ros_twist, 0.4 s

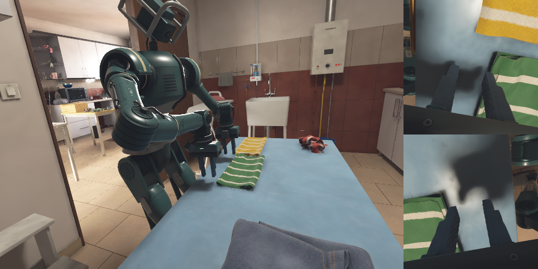R 297 -125 836, 8 1 -100, -100 -2 -8, 31. L 309 122 835, 8 1 -100, 100 -3 8, 31. Base. Camera 574 -763 1172, -40 88 -25, 91 40 -8

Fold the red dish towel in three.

right_twist: {linear: {x: -0.001, y: -0.022, z: 0.038}, angular: {x: -0.03, y: -0.03, z: 0.26}}
right_gripper: {position: 0.031}
left_twist: {linear: {x: -0.001, y: 0.017, z: 0.036}, angular: {x: 0.02, y: -0.03, z: -0.22}}
left_gripper: {position: 0.031}
cmd_vel: {linear: {x: 0.000, y: 0.000}, angular: {z: 0.000}}
